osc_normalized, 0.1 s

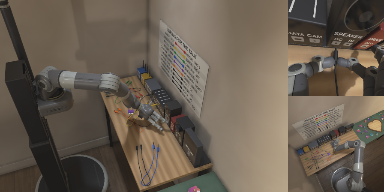R 718 -125 44, 71 -25 -66, -8 -96 28, 4, tips 0 -15 158, 30 94 176, 0 12 161, -30 102 174. Base. Camera 155 -1349 1382, 26 72 -64, 94 -35 -1

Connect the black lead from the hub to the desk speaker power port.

[0.002, 0.000, 0.001, -0.001, 0.000, 0.008, 1.00, 0.000, -0.019, 0.016, 0.000, -0.013, 0.006, 0.000, 0.031, 0.025, 0.000, -0.009, 0.006, 0.000, 0.000, 0.000]
